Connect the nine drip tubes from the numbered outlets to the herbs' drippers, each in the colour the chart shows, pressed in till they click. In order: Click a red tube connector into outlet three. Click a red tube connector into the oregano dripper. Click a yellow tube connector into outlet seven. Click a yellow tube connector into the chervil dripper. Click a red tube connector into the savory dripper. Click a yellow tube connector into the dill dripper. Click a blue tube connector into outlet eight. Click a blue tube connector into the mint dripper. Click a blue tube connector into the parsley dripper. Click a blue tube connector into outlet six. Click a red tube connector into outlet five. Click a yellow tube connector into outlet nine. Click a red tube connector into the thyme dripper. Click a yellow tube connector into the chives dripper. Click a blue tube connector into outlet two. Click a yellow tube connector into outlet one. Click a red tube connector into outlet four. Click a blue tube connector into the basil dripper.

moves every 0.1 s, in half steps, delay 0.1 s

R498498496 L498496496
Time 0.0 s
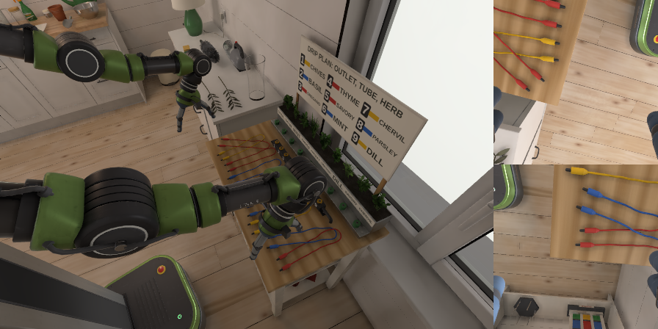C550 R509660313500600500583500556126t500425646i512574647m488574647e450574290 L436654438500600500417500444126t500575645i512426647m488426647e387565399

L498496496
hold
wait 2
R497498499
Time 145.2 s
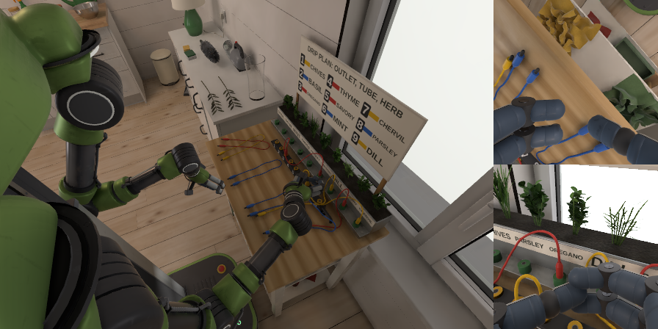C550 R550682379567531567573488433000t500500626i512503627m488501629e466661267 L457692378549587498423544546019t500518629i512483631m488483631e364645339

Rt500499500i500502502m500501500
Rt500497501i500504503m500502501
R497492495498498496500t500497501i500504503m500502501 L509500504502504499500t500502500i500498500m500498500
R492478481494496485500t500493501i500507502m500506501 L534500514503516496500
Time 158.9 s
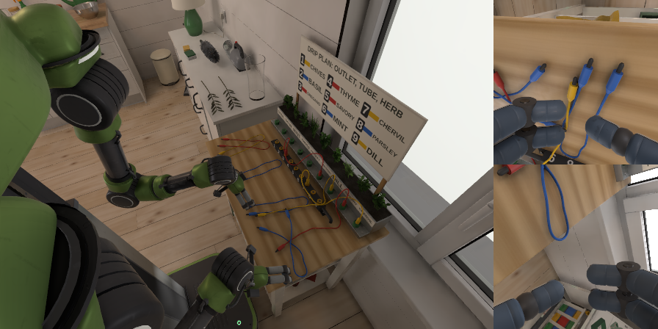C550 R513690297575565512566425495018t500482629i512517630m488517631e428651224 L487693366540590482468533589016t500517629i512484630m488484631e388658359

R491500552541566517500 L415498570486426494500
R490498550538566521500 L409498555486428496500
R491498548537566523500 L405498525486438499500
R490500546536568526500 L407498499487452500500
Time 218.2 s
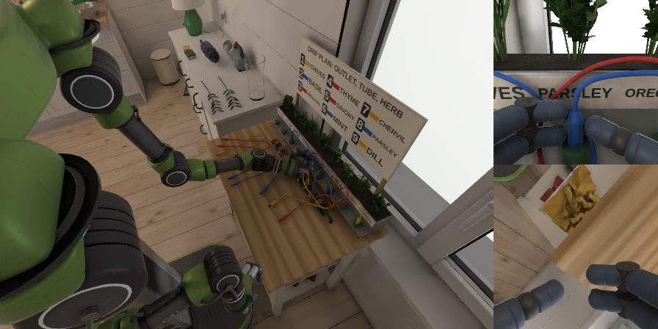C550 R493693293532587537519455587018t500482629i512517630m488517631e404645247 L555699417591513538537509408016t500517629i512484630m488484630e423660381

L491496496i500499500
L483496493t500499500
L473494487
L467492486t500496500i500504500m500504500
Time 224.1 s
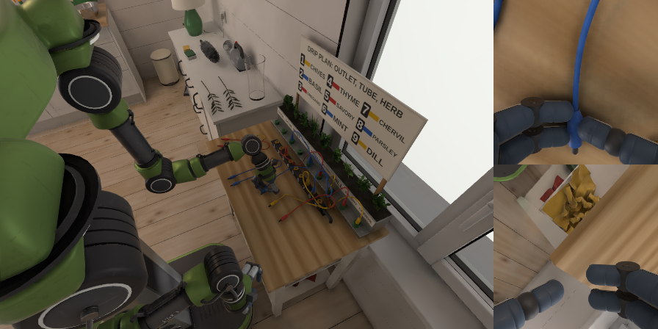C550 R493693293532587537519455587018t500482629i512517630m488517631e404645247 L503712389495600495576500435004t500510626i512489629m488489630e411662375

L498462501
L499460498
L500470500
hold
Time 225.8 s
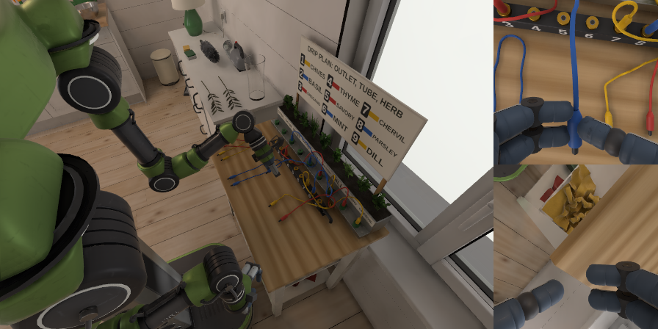C550 R493693293532587537519455587018t500482629i512517630m488517631e404645247 L516679392534593511533499406004t500510626i512489629m488489630e418661378

L588484526520536440500
L579494521518518427500
L575510522519504420500
L572526521521498416500
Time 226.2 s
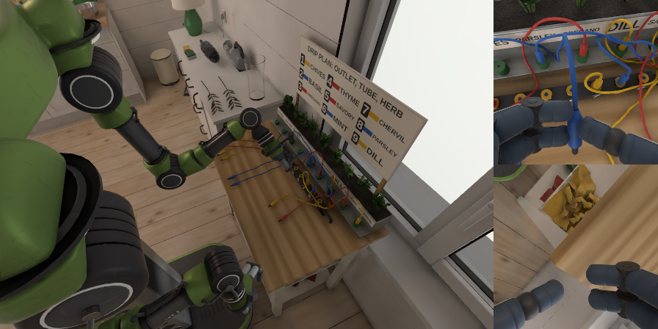C550 R493693293532587537519455587018t500482629i512517630m488517631e404645247 L533676397566574512514503401004t500510626i512489629m488489630e416661377

L556544516520500417500
L535558511518502418500
L515562508516500424500
L504562507515494433500
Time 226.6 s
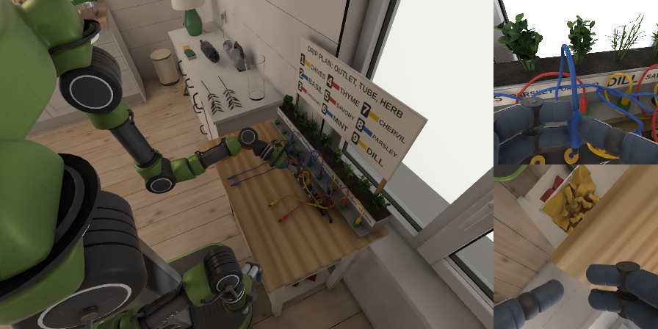C550 R493693293532587537519455587018t500482629i512517630m488517631e404645247 L543682399593534516514507401004t500510626i512489629m488489630e408662375

L499560507513490452500
L498558505510490472500
L499540503506494486500
hold
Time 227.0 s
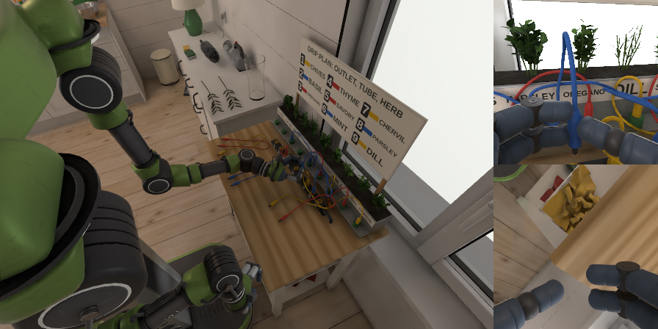C550 R493693293532587537519455587018t500482629i512517630m488517631e404645247 L544692400597507522521509403004t500510626i512489629m488489630e409662375

hold
hold
hold
hold
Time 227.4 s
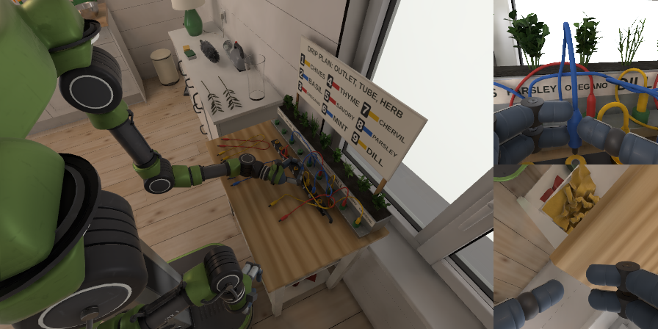C550 R493693293532587537519455587018t500482629i512517630m488517631e404645247 L544693400597505522522509403004t500510626i512489629m488489630e409662375

hold
L502498499
L501498497
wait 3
L496506500502500495500
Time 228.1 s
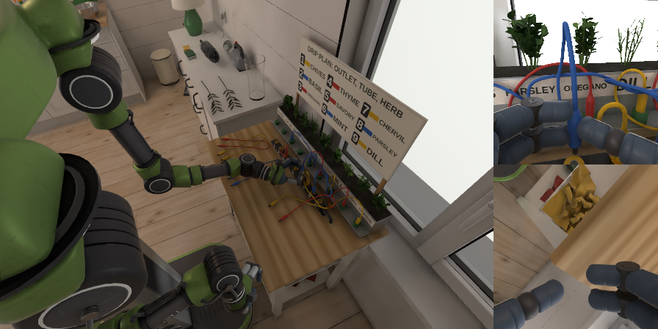C550 R493693293532587537519455587018t500482629i512517630m488517631e404645247 L544693400597505522522509403004t500510626i512489629m488489630e409662375

L491512500504500491500
L493514499504500491500
L497512499
L503508501
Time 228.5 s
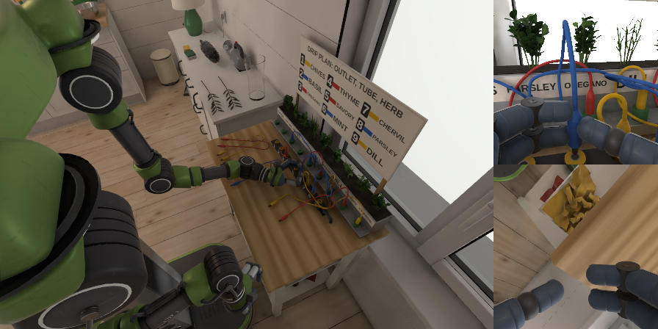C550 R493693293532587537519455587018t500482629i512517630m488517631e404645247 L543695400597500522522510403004t500510626i512489629m488489630e410662375

L503508501
L503508501
L500510500
L500512500
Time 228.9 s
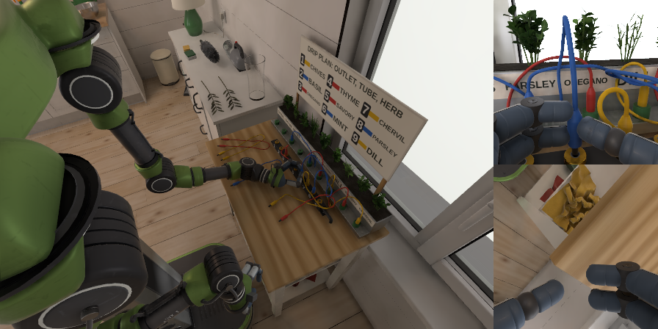C550 R493693293532587537519455587018t500482629i512517630m488517631e404645247 L544697400597500522522510403004t500510626i512489629m488489630e411662376

L500512500
hold
hold
hold
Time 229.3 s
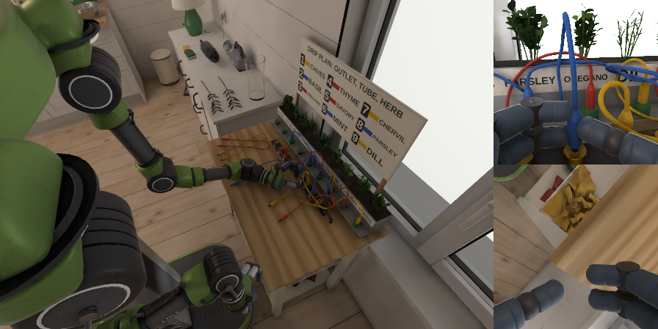C550 R493693293532587537519455587018t500482629i512517630m488517631e404645247 L544698400597500522522510403004t500510626i512489629m488489630e412662376

hold
L498508501
L497514499
L497518499
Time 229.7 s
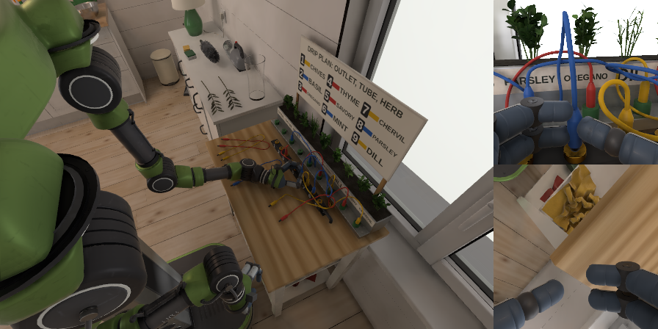C550 R493693293532587537519455587018t500482629i512517630m488517631e404645247 L544698400597500522522510403004t500510626i512489629m488489630e412662376

L497522499
L498524501
L498526501
L498522501
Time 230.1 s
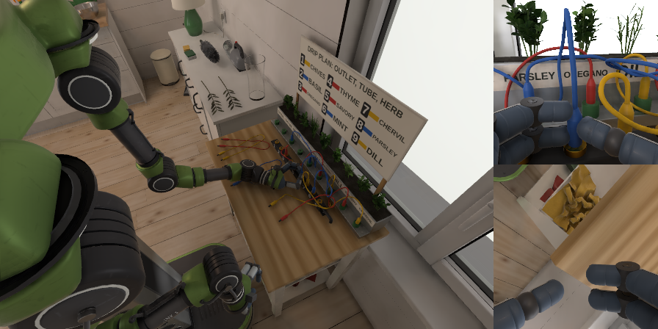C550 R493693293532587537519455587018t500482629i512517630m488517631e404645247 L544700400597499522522510403004t500510626i512489630m488489630e413661376

hold
hold
hold
L497510499
L498500501500500500500i500513493
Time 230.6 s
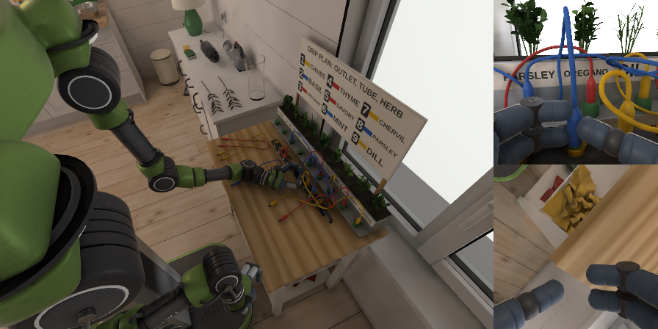C550 R493693293532587537519455587018t500482629i512517630m488517631e404645247 L544700400597499522522510403004t500510626i512489630m488489630e413661377

Lt500492495i500509495m500509494
L498500501502500499500t500501500i500501498m500501498
Lt500508503i500495500m500495500
Lt500508504i500494501m500494501
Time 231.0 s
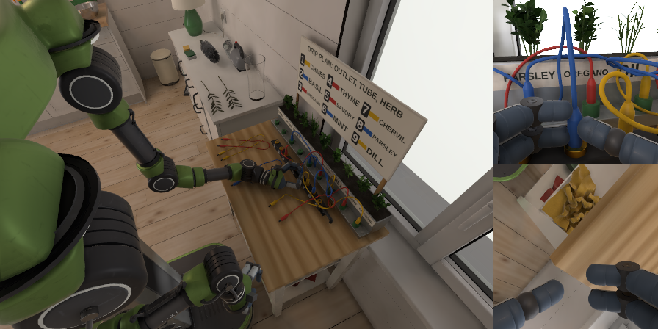C550 R493693293532587537519455587018t500482629i512517630m488517631e404645247 L544700400597500522522511403006t500511626i512488630m488488630e413662376

Lt500508504i500494501m500494501
L497498499t500503502i500497501m500497501
L486498496t500501500i500499500m500499500
L473496492t500499499
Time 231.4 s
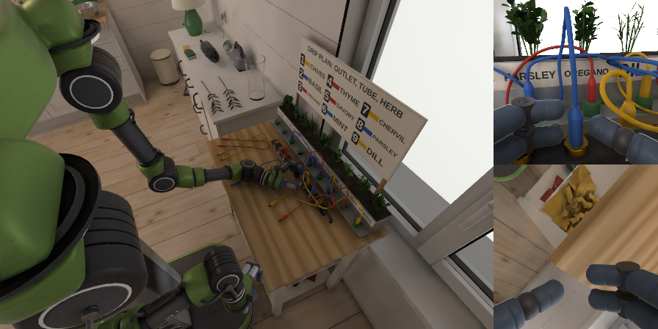C550 R493693293532587537519455587018t500482629i512517630m488517631e404645247 L544700400597500522522511403020t500519630i512483631m488483631e412662376

L459494490
L446492488t500495500i500504500m500504500
L441490486t500495500i500505500m500505500
L438490485498500501500t500495500i500505500m500505500
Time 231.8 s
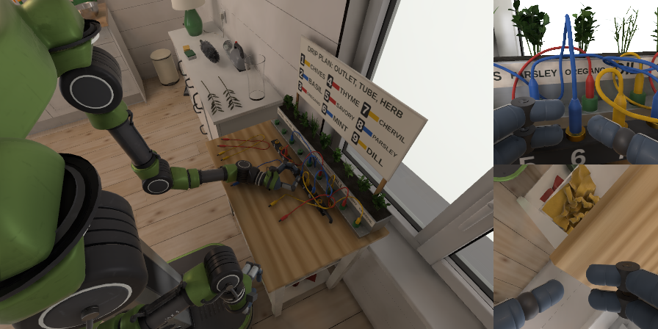C550 R493693293532587537519455587018t500482629i512517630m488517631e404645247 L538699399597500522522511403017t500517629i512483631m488484631e407662374

L439484487496504505500t500495500i500505500m500505500
L440478489491506514500t500495500i500505500m500505500
L444464489486510525500t500495500i500505500m500505500
L451452490484512538500t500495500i500505500m500505500
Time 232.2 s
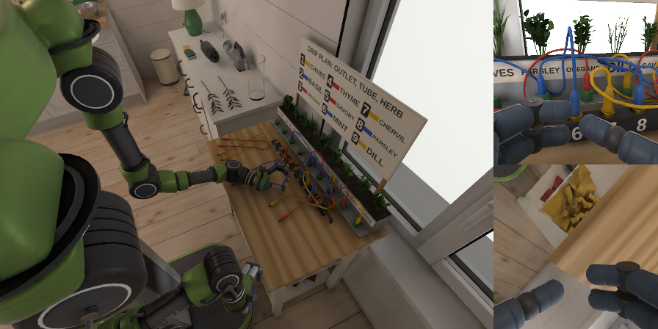C550 R493693293532587537519455587018t500482629i512517630m488517631e404645247 L528697396598503521520510403004t500511630i512490631m488490631e397661369

L458434488483510554500t500499500i500501500m500501500
L461422491488506567500t500495497i500504498m500504498
L466418486491496577500t500489492i500508495m500509495
L468428478494488578500t500484488i500513492m500513492
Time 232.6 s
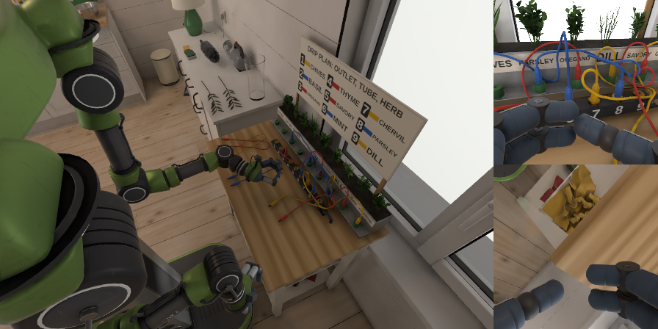C550 R493693293532587537519455587018t500482629i512517630m488517631e404645247 L520687394594532513512505401000t500506629i512494630m488494630e390660365

L483460450483484575500t500487490
L497494422472486571500t500492495i500507496m500507496
L510520404463488572500t500498499i500502499m500503499
L517530400463488572500t500500501i500501500m500501500
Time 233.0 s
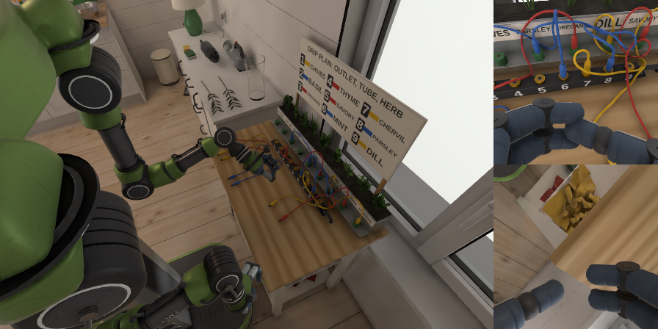C550 R493693293532587537519455587018t500482629i512517630m488517631e404645247 L516680387570570513516503401000t500501625i512498628m488498628e395661370

L521534403469484573500t500504501i500497501m500497501
L521534407474482575500t500511502i500490502m500490501
L519532415480480574500t500516502i500486501m500486501
L516530424486480568500
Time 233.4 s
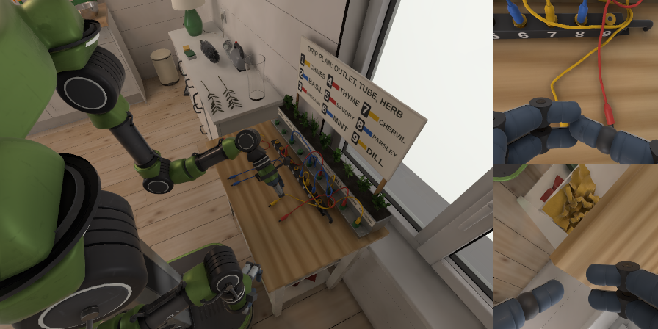C550 R493693293532587537519455587018t500482629i512517630m488517631e404645247 L518687370534594502526493404000t500506627i512493630m488494630e413662375

L512524433491482557500
L510520443496486543500
L505512463498492526500
Lt500499500i500501500m500501500
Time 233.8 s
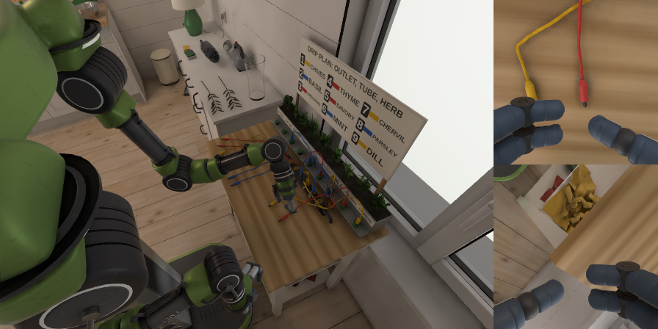C550 R493693293532587537519455587018t500482629i512517630m488517631e404645247 L520692358499600498538499407020t500519629i512482630m488483631e431659374

Lm500501500
hold
hold
hold
hold
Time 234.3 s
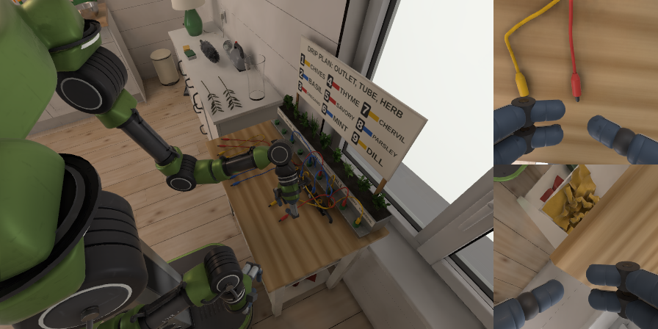C550 R493693293532587537519455587018t500482629i512517630m488517631e404645247 L521692356494600498539500408018t500518629i512483630m488483631e434658374

hold
L498500501
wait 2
L499520503500490500500
L499540503500480500500
L500560504500472500500
L499564503499470498500
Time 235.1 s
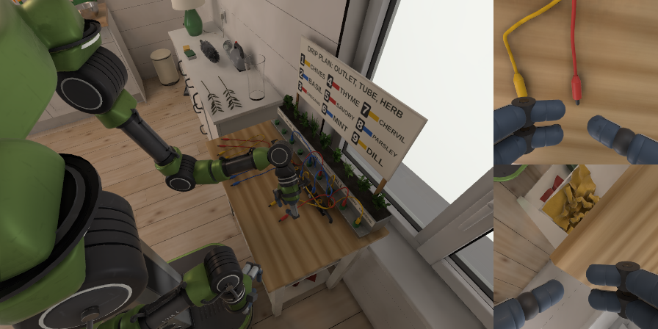C550 R493693293532587537519455587018t500482629i512517630m488517631e404645247 L521695356493600497544501410018t500518629i512483630m488483631e433658374

L498564501499478498500
L498556501
L498546501
L498540501
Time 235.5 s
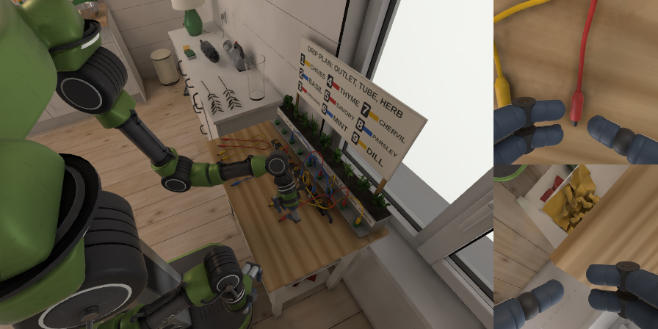C550 R493693293532587537519455587018t500482629i512517630m488517631e404645247 L521706356494600496555500417018t500518629i512483630m488483631e429659374

L498534501
L497530499
L497520499
hold
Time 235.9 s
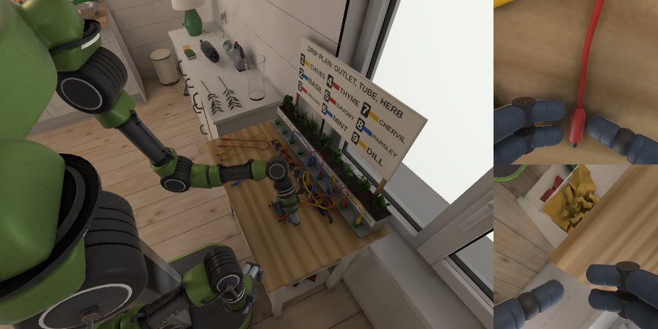C550 R493693293532587537519455587018t500482629i512517630m488517631e404645247 L521713356494600496556500417017t500517628i512483630m488483631e428659374

hold
Lt500498502i500504501m500504500
Lt500497502m500505500
L496508502i500504501m500505500
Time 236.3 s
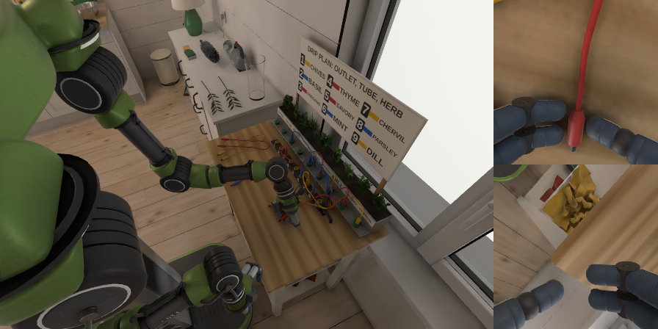C550 R493693293532587537519455587018t500482629i512517630m488517631e404645247 L521713356495600496556499417016t500517628i512484630m488484631e428659374

Lt500496501i500505500m500505500
Lt500496501i500505500m500502500
Lt500501501i500501500
Lt500495496i500504497m500506496
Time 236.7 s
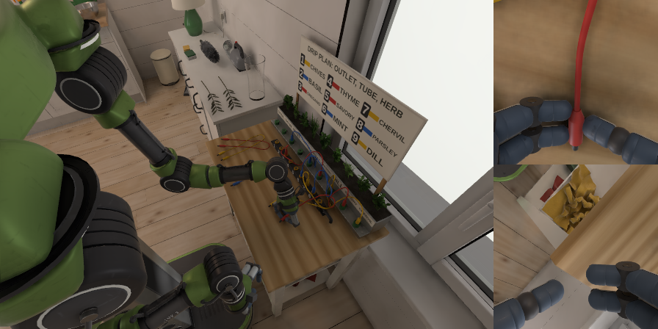C550 R493693293532587537519455587018t500482629i512517630m488517631e404645247 L521713356495600496556499417008t500514629i512489631m488488631e428659374

Lt500488492i500509494m500511493
Lt500483488i500513492m500514491
Lt500485490i500512494m500513493
Lm500513493
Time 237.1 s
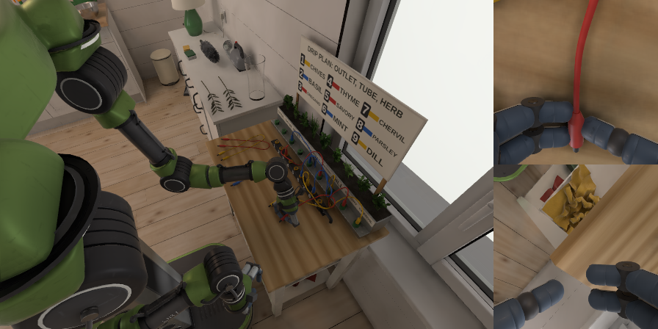C550 R493693293532587537519455587018t500482629i512517630m488517631e404645247 L521714356495600496556500417005t500512626i512490628m488490629e428659374

L498504501
L498502501
L498496501
L498488501
L498476501
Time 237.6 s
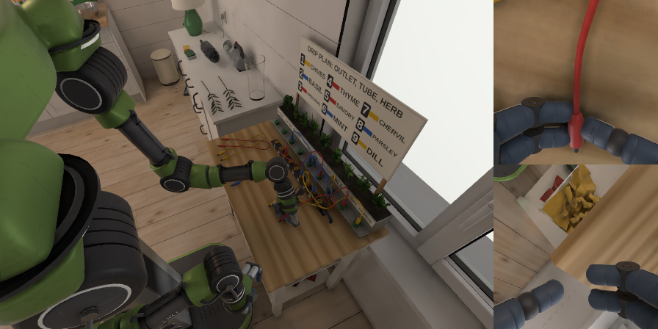C550 R493693293532587537519455587018t500482629i512517630m488517631e404645247 L521713356495600496556500417005t500512626i512490629m488490630e428659374

L498466501
L498460501
L498460501
L497470499
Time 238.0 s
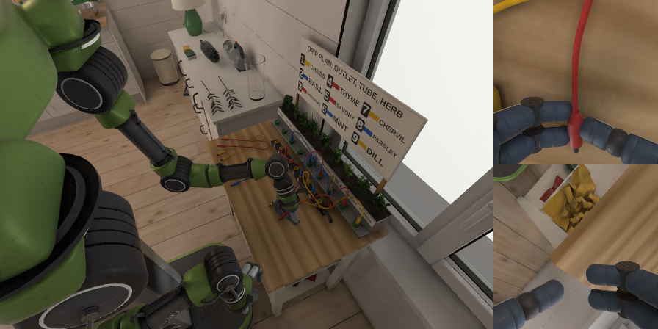C550 R493693293532587537519455587018t500482629i512517630m488517631e404645247 L521709356495600496556500417005t500511626i512489630m488490630e428659374

hold
hold
hold
hold
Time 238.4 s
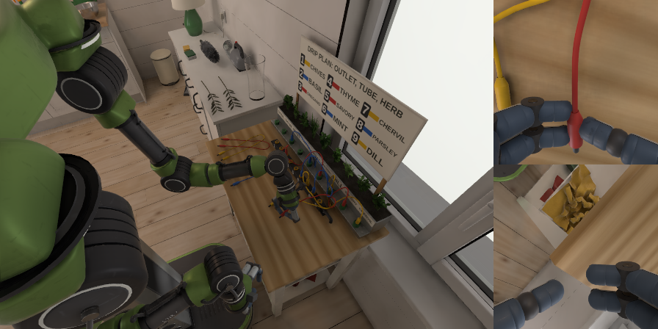C550 R493693293532587537519455587018t500482629i512517630m488517631e404645247 L521705356495600496556500417005t500511626i512489630m488490630e428659374

L500468500
L501436502
L499400507502510487500
L497386520507522476500
L498390551513532464500
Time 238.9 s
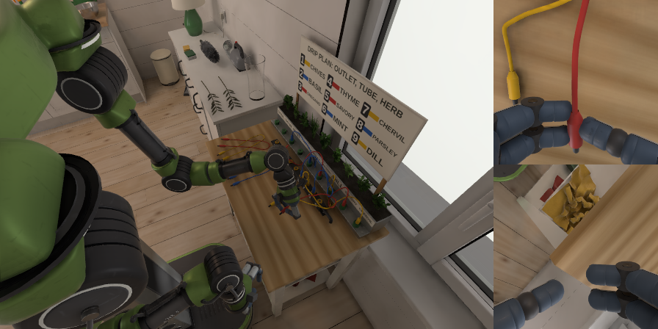C550 R493693293532587537519455587018t500482629i512517630m488517631e404645247 L521697357496600496555499416005t500511626i512489630m488490630e429659374

L502404585515538460500
L506430614517536464500
L510448630520534469500
L516464637520532474500
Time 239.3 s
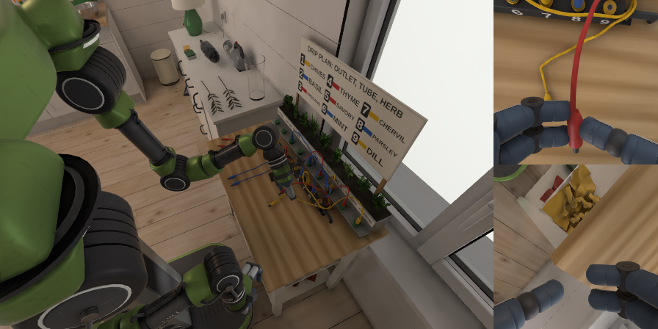C550 R493693293532587537519455587018t500482629i512517630m488517631e404645247 L522680369518598503536496407005t500511626i512489630m488490630e427660376

L523472637519532476500
L530480625515528469500
L535488608514522459500
L537496587513514443500
